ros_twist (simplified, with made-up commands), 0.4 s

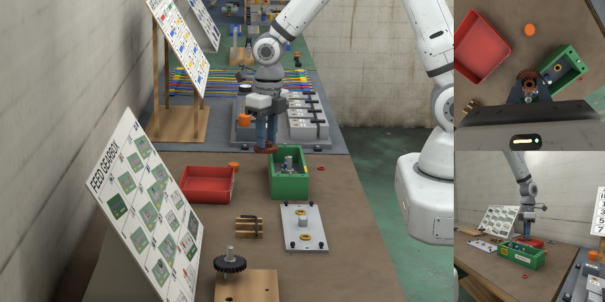R 484 -59 108, 0 0 -100, -57 -82 0, 30. Base. Camera 408 1660 672, 9 -94 -33, -99 -10 1

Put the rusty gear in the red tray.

twist: {linear: {x: 0.184, y: 0.113, z: -0.036}, angular: {x: 0.00, y: 0.00, z: 0.00}}
gripper: {position: 0.000}
cmd_vel: {linear: {x: 0.000, y: 0.000}, angular: {z: 0.000}}
